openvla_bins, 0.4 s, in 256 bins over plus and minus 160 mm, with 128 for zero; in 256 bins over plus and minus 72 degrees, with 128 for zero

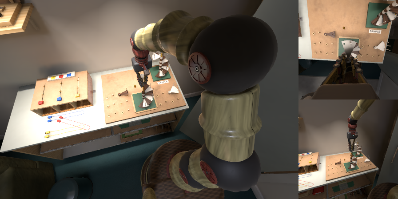R -37 -104 779, 0 50 86, 94 -30 18, 17. Camera 876, 0 -50 -86

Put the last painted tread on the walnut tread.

128 133 137 128 128 128 0
